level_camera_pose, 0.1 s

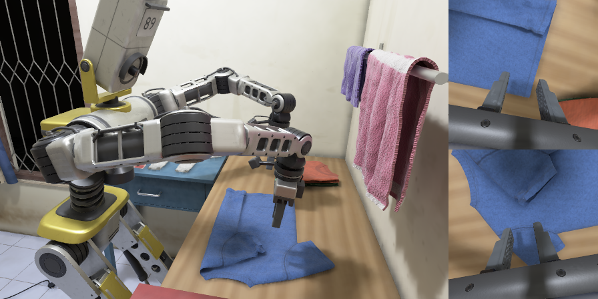R 137 441 669, -13 99 2, 19 0 98, 30. L 157 410 953, -14 99 2, 16 0 99, 40. Base. Camera 563, 0 36 93, 100 -1 0
R534610417487599502519500598030 L539603488486599502516500599040 B500500500

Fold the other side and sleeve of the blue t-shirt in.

B539500500
